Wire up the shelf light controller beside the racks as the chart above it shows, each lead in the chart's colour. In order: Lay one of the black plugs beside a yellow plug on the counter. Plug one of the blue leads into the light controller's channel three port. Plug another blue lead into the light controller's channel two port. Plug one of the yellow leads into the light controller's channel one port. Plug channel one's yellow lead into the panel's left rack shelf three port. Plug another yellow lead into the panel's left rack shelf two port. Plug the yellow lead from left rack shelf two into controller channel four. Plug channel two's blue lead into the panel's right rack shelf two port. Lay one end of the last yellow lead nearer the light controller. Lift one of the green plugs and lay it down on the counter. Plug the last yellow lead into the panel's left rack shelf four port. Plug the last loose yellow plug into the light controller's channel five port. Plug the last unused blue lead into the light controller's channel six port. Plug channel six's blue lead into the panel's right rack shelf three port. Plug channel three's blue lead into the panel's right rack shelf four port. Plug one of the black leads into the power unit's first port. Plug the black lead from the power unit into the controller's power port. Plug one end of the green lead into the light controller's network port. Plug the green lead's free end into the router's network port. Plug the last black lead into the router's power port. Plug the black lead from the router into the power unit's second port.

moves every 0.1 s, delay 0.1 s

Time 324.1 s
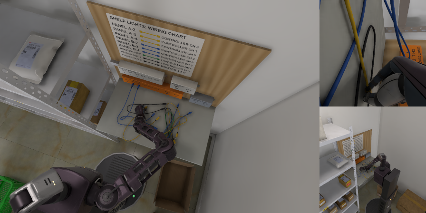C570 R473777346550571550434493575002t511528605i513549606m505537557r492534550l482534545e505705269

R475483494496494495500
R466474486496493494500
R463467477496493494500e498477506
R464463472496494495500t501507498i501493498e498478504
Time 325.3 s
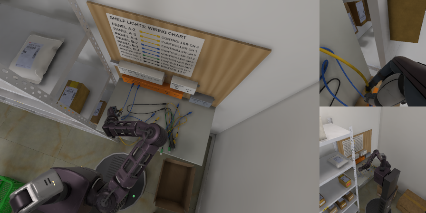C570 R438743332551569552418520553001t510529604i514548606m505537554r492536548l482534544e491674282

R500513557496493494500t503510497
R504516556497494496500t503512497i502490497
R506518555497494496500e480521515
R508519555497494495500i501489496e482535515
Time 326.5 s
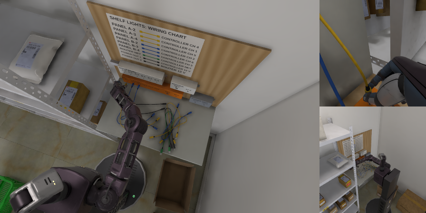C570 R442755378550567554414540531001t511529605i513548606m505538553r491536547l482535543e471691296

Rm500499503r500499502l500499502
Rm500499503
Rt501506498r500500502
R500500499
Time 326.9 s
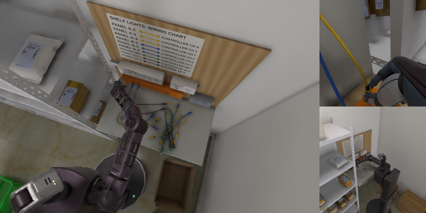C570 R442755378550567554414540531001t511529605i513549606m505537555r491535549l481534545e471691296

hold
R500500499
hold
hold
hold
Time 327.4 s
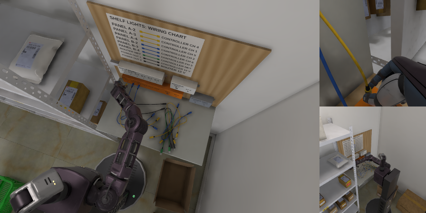C570 R443755378550567554414540531001t511528604i513549606m505537556r491535550l481534545e471691296

R499500500502499499500t501508498i501493498l501500501
R499500501503499498500l501500500
R499500502
R500499502501500499500i501492497r500500499
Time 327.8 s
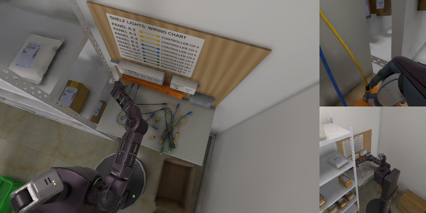C570 R443755379551566556414540531001t511529604i513549606m505537556r491535550l482534546e471691296

Rm500500499
R500499501
R500500502500499500500
R500500502499498500500
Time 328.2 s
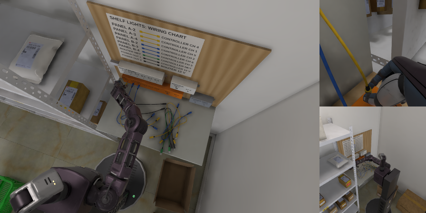C570 R443755380551565556414541531001t511529605i513549606m505537556r491535550l482534545e471691296

R500500502499498500500
R501499502499497500500
R501499503499497500500
R502499504499497500500t500510497i502491497l500500499
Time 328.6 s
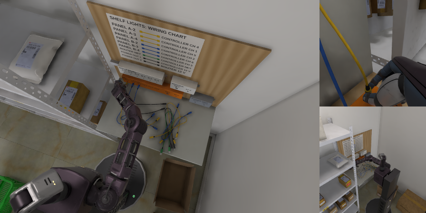C570 R443755381549566557413541528001t512529605i513548605m505537555r491535550l482534545e470693296

Rt500511497i502490497m500501499r500500499l500501499
Rt499513496i501489496m500501498r500501498
Rt499514496i501487496l500501499
Rt499514495i502486495r500501498
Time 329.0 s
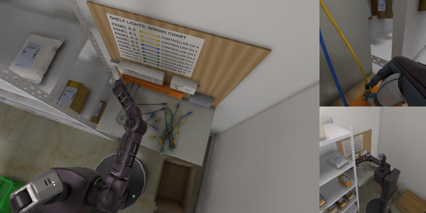C570 R444755381548566558412541525001t512529605i514549606m505538555r491536549l482535544e470693296

Rt500515495i503485494m500500499l500500499
hold
hold
hold
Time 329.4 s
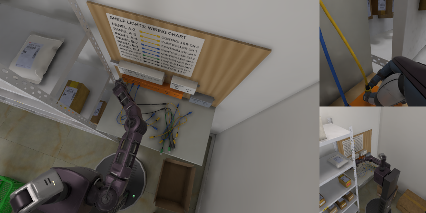C570 R444755381548566558412541525001t512530605i515548606m505538553r491536547l482535543e470694296

R499500501
R498500502t501521492i502480491
R499500503500499500500t502523490i503478489
R500500504i503477489
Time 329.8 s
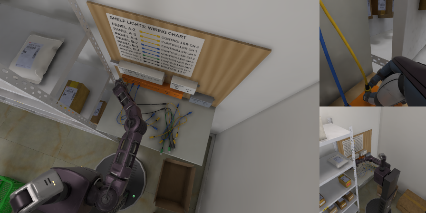C570 R444755382548566558412541525001t512530605i515548606m505538553r491536547l482535543e470694296

R502500505498496501500
R503500507497494501500
R504499509497492501500
R505499510497492501500
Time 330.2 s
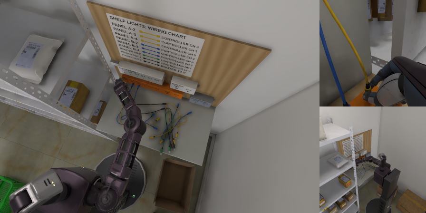C570 R444755382544568558411541520000t513530604i513548606m505538553r491536547l482535543e469696296

R506500511498493501500t498522491
R506501511499495500500
R504501509500498500500t496521491
R503501508501501499500t499521491
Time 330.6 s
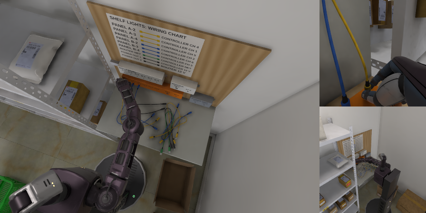C570 R445755384538571559409540510000t516531604i513549606m505538553r491536547l482535543e466699297

R501501505503507499500
R499502502506512498500
R497502499507514498500e505482500
R496502497506513498500
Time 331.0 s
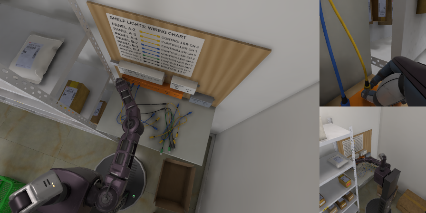C570 R445755384543569558411541518000t517531604i513549606m505538553r491536547l482535543e467697297

R497502497504508499500
Rt502522490
hold
R498500499
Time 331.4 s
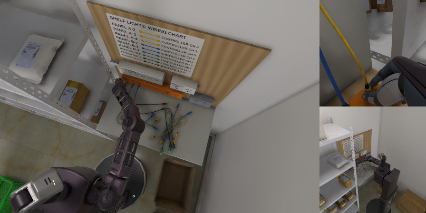C570 R444755383551564557414541531000t513530605i513548606m505538553r491536547l482535543e468693297

Rt504523490i504478490
hold
Rt502512496i502488496
Rt499500500i499500500
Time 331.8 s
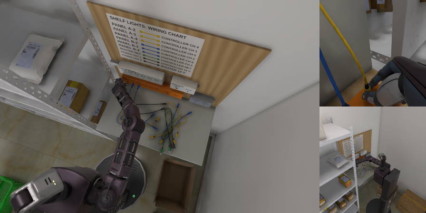C570 R444755383551565557414541531001t514530605i514548606m505538553r491536547l482535543e467693297

Rt499498500i499502500
Rt500496500i500504500
Rt500493499i499508499m500500502r500500501l500500501
Rt500493499m500500503r500498505l500499503
Rt500496500i500504500m500498506r500499503
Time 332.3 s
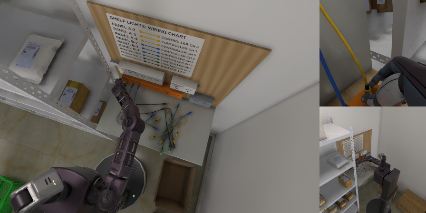C570 R444756383551565557414541531007t513525605i513553606m505538553r491536547l481535543e467693297

Rt499499500i500501500m500500503r500498505l501499504
R498496498m500499504r500499504l500500503
R495492496t500501500m500499503r500499504
R493488491500502501500t500501500m500499503l500500501
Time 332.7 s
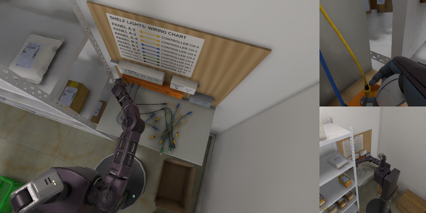C570 R444755383551565557414541531013t513521604i513557605m505537558r492534553l482534547e468692297

R493486483502504503500m500500502l501500501e515485495
R501486471503508505500r500500501e530482488
R515489458505510507500m500501501e545486481
R529494451505511508500m500501501l500499501e557494471
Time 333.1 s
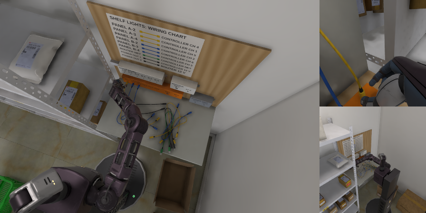C570 R442750377552565555415537536012t513522604i513557605m505536561r492534555l482534549e473687295

R539500450505510507500e558505466
R543506453504510506500e554510462
R545511456503509506500
R547514458503508506500
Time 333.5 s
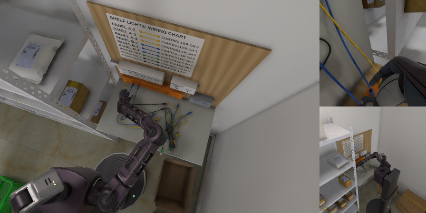C570 R455750358553566553417526550012t513522604i513557605m506537562r492534556l482533550e495687282

R547515460503508505500
R548517461503508505500
R548519462504509505500
R547522464504509506500
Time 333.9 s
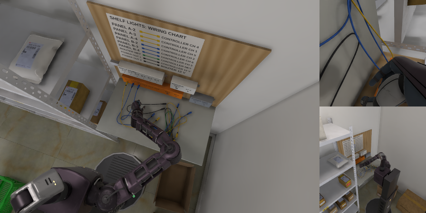C570 R474755341553568551422516560012t513522604i513557605m506537562r492534556l482533550e512694262

R546525466505510507500e519518448
R539526471504510507500
R526523481504510506500
R512516491503507504500
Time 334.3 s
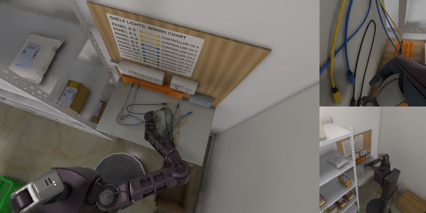C570 R492765327553570548430505571012t513522604i513557605m506537562r492534556l482533550e519702242

hold
R500502499
R499500500500500500500
hold
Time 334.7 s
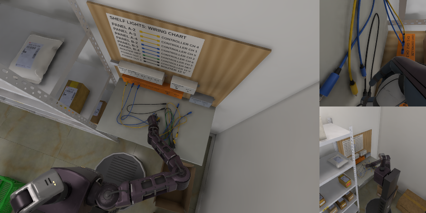C570 R495769325554570547434501575012t513522604i513557605m506537562r492534556l482533550e520705238

R499500500501500501500
R498508500503500503500
R498515499505501505500
R498518499504500504500
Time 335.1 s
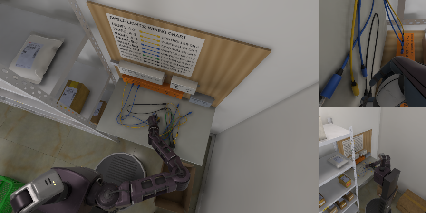C570 R495771325552571548434497575012t513522604i513557605m506537562r492534556l482533550e519707238

R499514499502500502500
R499510500
R499507500
R499504500
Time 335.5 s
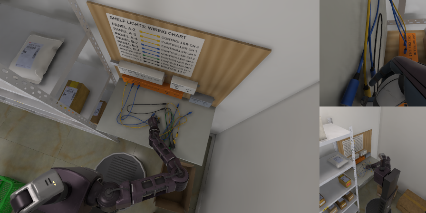C570 R495777325550571550435493575012t512522604i513557605m506537562r492534556l482533550e518712237

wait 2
Rt503499501
hold
Rt504499501
hold
R500502501t502506500i500495500
hold
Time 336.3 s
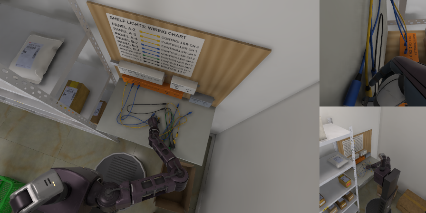C570 R495777325550571550434493575011t511523605i513557605m506537562r492534556l482533550e518712237

Rt502506500i500495500
Rt503506500i501495500
Rt503506500i501495500
Rt503507500i501494500
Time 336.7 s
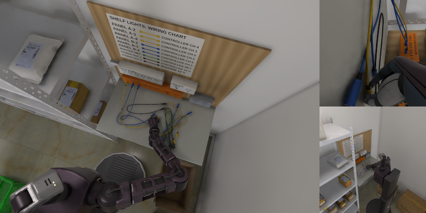C570 R495777325550571550435493575003t510528605i513551606m506537562r492534556l482533550e518713237

Rt502503499i500497499
Rt503508497i501493497m500500499r500500499l500500499
R499502500t503511496i502489496m500500497r500500497l501500498
Ri502489496
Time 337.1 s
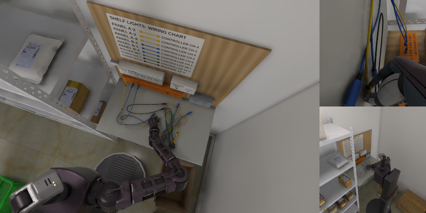C570 R495777325550571550434493575001t510530605i513550606m506537562r492534555l482533549e518713237

R499500499m500500497l501501498
R499499499m500500497r500500498l501500498
R499498499
R499498500t502507498i501492498m500500497r500500498l500500498
